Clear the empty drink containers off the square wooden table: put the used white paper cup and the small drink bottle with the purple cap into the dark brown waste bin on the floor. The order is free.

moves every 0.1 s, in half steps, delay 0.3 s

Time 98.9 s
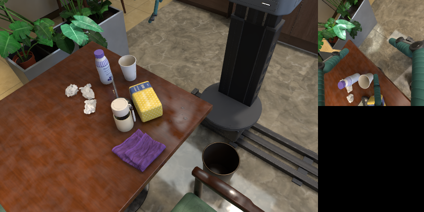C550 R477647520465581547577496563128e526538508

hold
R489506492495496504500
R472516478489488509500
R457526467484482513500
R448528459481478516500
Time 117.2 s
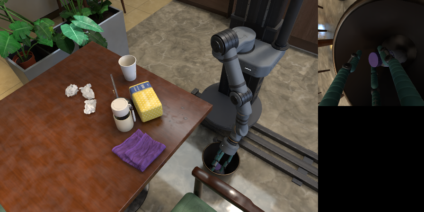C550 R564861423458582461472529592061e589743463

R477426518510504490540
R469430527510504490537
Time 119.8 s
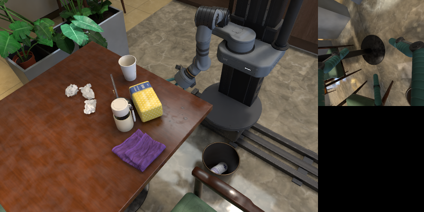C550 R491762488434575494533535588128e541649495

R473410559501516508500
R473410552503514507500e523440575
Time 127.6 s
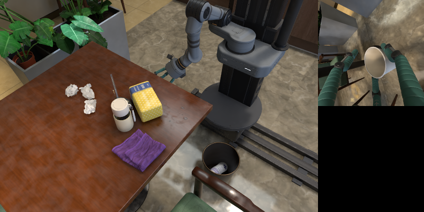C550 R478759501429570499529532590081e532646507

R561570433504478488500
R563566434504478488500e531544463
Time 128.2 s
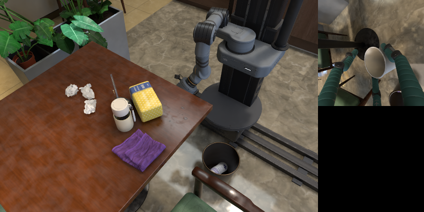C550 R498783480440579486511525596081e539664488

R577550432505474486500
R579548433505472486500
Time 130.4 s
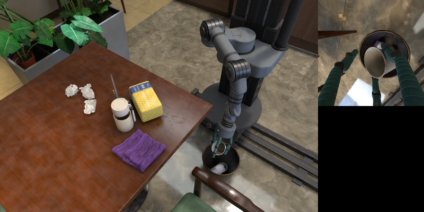C550 R564824428480594472456517588081e575693458

R508578496
R504576498497500500500
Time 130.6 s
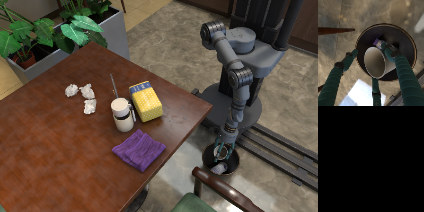C550 R567834426479593471456518588081e579703456

R503574500
R502562501
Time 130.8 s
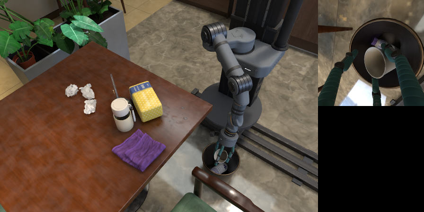C550 R568840426479593470456518588081e580713455

R502550501500500500500
R500526500
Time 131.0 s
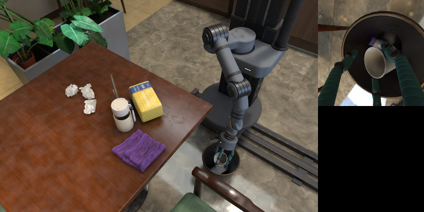C550 R568849426478593470457518588081e581721456

R500508500
hold
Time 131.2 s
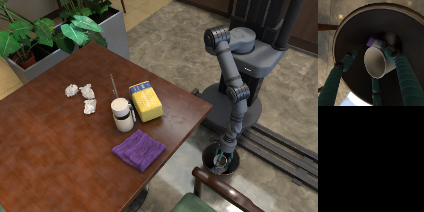C550 R569857426478593470457519588081e581729456

hold
hold
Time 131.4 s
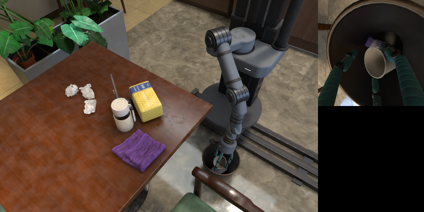C550 R569859426478593470457518588081e581732457

hold
hold
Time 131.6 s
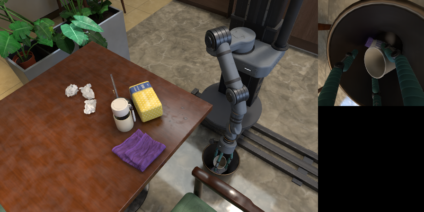C550 R569860426478593470457519588081e581732457

R500500497
hold
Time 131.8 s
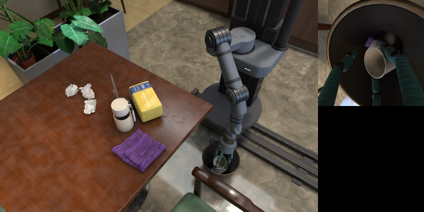C550 R569859426478593470457519588081e581732457

hold
hold
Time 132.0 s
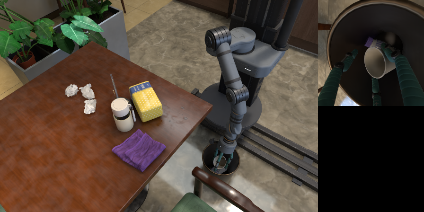C550 R569859426478593470457519588081e581732457

R500498500500500500540
R500494497500500500540
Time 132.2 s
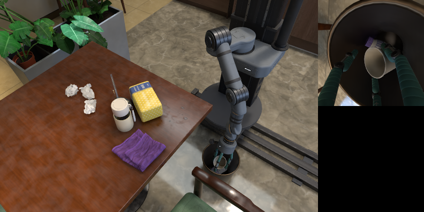C550 R569859425478593470457519588081e581732457

R502470494500500500540
R503444492501500498540
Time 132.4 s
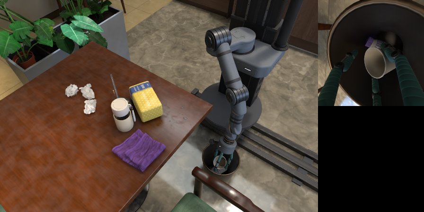C550 R569859425478593470457519588081e581732457

R505426489501500498536
R504422491503500500500
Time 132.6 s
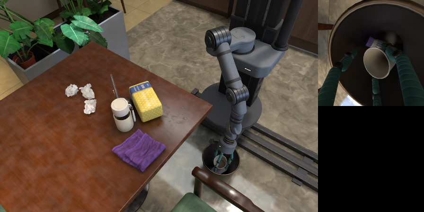C550 R569858425478593470457519588088e581732456

R504418491
R504414491503500500500
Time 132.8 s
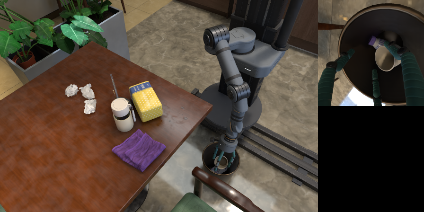C550 R569851424479593470457519588105e581726455

R504408491
R502402490503500500500
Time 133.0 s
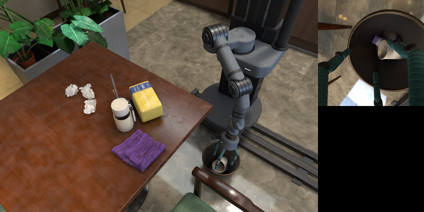C550 R570842423479593470457518588122e581717454

R501406491
R500418493
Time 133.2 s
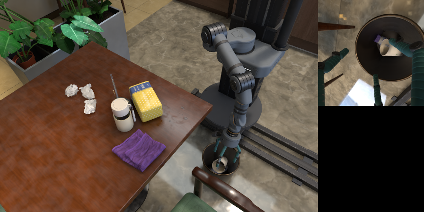C550 R570833422479593471457518588128e581707453

R500452497
hold
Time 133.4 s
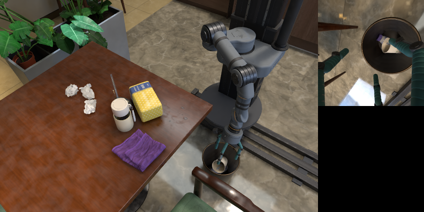C550 R571822420480594471457518588128e581697452

hold
hold
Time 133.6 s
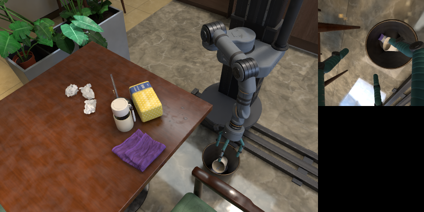C550 R571814420480594471457518588128e581687452

hold
hold
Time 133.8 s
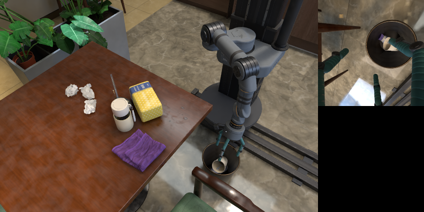C550 R571813420480594472457518588128e581685451

hold
hold
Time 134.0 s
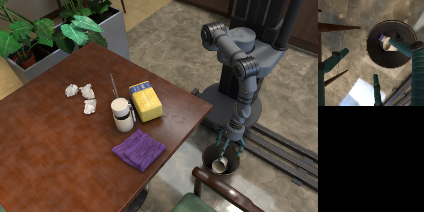C550 R571813420480594472457517588128e581686451

hold
hold
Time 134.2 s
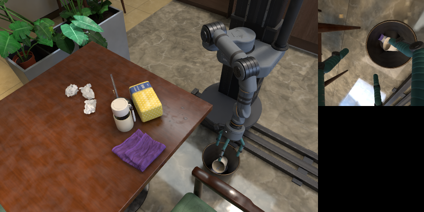C550 R571813420480594472457517588128e581686451

hold
hold
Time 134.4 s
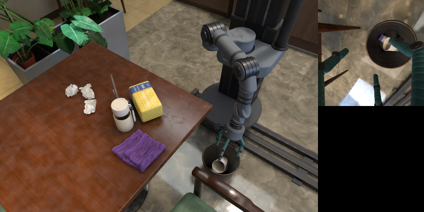C550 R571813420480594472457517588128e581686451

hold
hold
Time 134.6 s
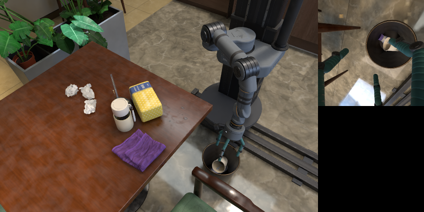C550 R571813420480594472457517588128e581686451

hold
hold
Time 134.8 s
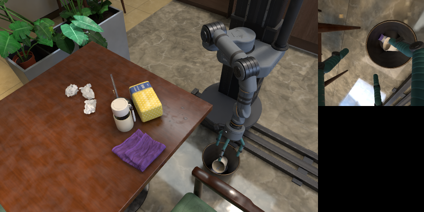C550 R571813420480594472457517588128e581686451

hold
hold
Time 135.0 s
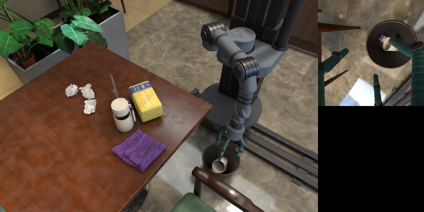C550 R571813420480594472457517588128e581686451

done
